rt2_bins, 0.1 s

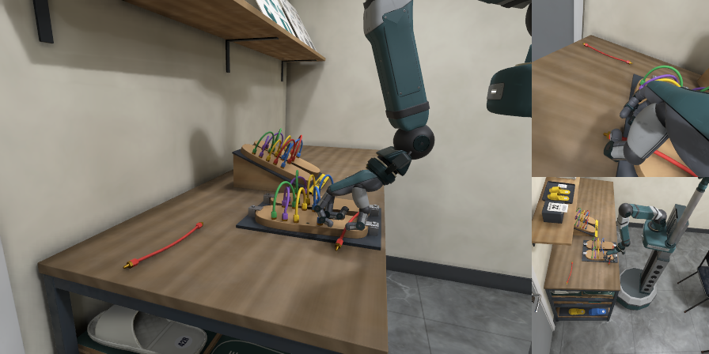R 388 217 40, -1 40 -92, 100 2 0, 13, tips 17 27 106, 17 67 108, 6 44 73. Base. Camera 219 822 307, 48 -84 -25, -87 -50 1

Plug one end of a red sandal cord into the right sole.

0 128 128 128 128 128 128 221 128 128 128 128 128 128 128 128 128 128 128 128
